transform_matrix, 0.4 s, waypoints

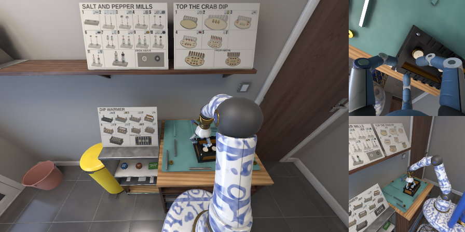R 481 -28 138, 0 -1 -100, 9 -100 1, 43, tips 0 -29 133, 25 15 133, -26 15 133. Base. Camera 25 150 755, 76 -1 -65, -2 -100 0
matrix: 0.996 0.089 0.001 0.481 0.089 -0.996 -0.006 -0.028 0.001 0.006 -1.000 0.138; gripper: 0.043; thumb: 0.000 -0.029 0.133; index: 0.025 0.015 0.133; middle: -0.026 0.015 0.133
base: 0.000 0.000 0.000

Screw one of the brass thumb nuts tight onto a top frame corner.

matrix: 0.996 0.090 0.001 0.481 0.090 -0.996 -0.006 -0.028 0.001 0.006 -1.000 0.138; gripper: 0.139; thumb: 0.000 -0.081 0.147; index: 0.067 0.039 0.148; middle: -0.067 0.039 0.147
